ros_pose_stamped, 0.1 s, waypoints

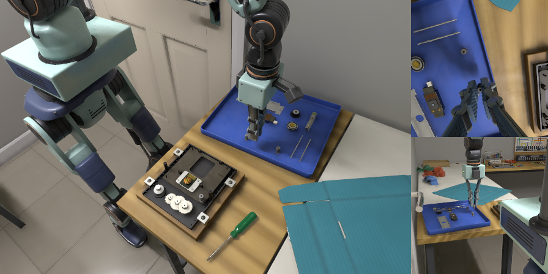R 528 105 65, 0 0 -100, 0 -100 0, 8. Base. Camera 701 -335 585, -39 52 -75, 84 54 -6
pose: {position: {x: 0.5277, y: 0.1049, z: 0.0651}, orientation: {x: 1.000, y: 0.001, z: -0.001, w: 0.000}}
gripper: {position: 0.0085}
base: {forward: 0.0000, left: 0.0000, turn_left: 0.000}

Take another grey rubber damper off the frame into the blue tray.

pose: {position: {x: 0.5351, y: 0.1170, z: 0.0421}, orientation: {x: 1.000, y: 0.003, z: 0.003, w: -0.002}}
gripper: {position: 0.0000}
base: {forward: 0.0005, left: 0.0007, turn_left: 0.000}
